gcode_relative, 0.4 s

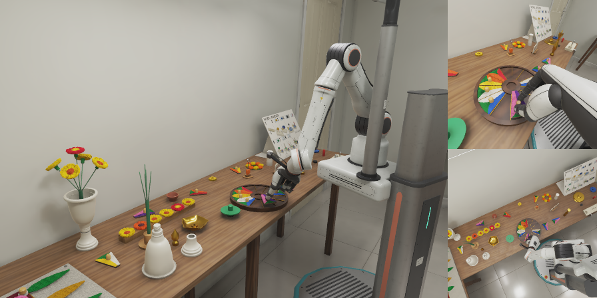R 249 395 61, 32 31 -90, 67 -74 -1, 2, tips 21 47 177, 23 79 179, 10 63 93, -14 60 83, -31 58 75. Base. Camera -822 1272 681, 82 -49 -29, -51 -86 1

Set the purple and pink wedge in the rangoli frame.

G91 G1 X0.7 Y-0.4 Z-19.6 A0.0 B0.0 C0.0 S0.0
M100 (middle) 0.0 0.0 0.9
